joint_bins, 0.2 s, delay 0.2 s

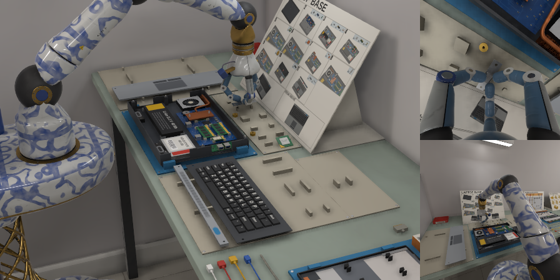R joints -1 44 6 76 -4 61 -82, 615 46 14, 0 1 -100, 1 100 1, 14, tips 0 -16 132, 13 7 132, -13 7 132. Torso joints 448. Base. Camera -65 -1623 832, 29 84 -46, 94 -34 -3

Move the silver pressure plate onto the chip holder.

128 129 128 128 128 127 128 0 128 128 128 128 128 128 128 128 128 128 128 128 128
